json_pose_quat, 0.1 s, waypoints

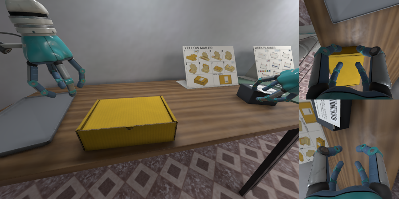R 454 -528 873, 66 -5 -75, -42 81 -42, 48, tips 0 -31 123, 30 0 123, 0 30 123, -30 0 123. L 475 161 935, 13 -1 -99, 73 68 9, 52, tips 0 33 123, 33 0 123, 0 -32 123, -33 0 123. Base. Head -11 27. Camera 167 -17 1037, 88 -16 -45, -18 -98 0
{"right": {"position": [0.454, -0.528, 0.873], "rotation": [0.329, -0.282, 0.891, -0.132], "gripper": 0.048, "thumb": [0.000, -0.031, 0.123], "index": [0.030, 0.000, 0.123], "middle": [0.000, 0.030, 0.123], "ring": [-0.030, 0.000, 0.123]}, "left": {"position": [0.475, 0.161, 0.935], "rotation": [0.062, 0.402, 0.913, 0.022], "gripper": 0.052, "thumb": [0.000, 0.033, 0.123], "index": [0.033, 0.000, 0.123], "middle": [0.000, -0.032, 0.123], "ring": [-0.033, 0.000, 0.123]}, "base": [0.000, 0.000, 0.000], "head": [-0.185, 0.469]}

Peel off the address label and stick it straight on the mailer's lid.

{"right": {"position": [0.447, -0.581, 0.867], "rotation": [0.345, -0.272, 0.882, -0.172], "middle": [0.000, 0.031, 0.123], "ring": [-0.031, 0.000, 0.123]}, "left": {"rotation": [0.060, 0.402, 0.913, 0.023], "thumb": [0.000, 0.032, 0.124], "middle": [0.000, -0.033, 0.123], "ring": [-0.032, 0.000, 0.123]}, "base": [0.000, 0.000, 0.001]}
